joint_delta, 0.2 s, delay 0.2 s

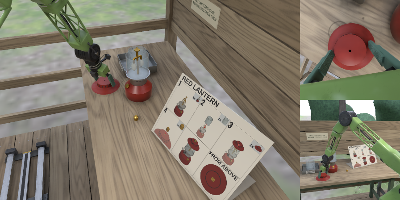R joints -18 50 105 -2 5 2, 896 265 33, 32 10 -94, 30 -95 0, 104. Torso joints 632. Camera 368 -642 800, 52 54 -66, 72 -69 0

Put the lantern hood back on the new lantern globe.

R500500500500500500452
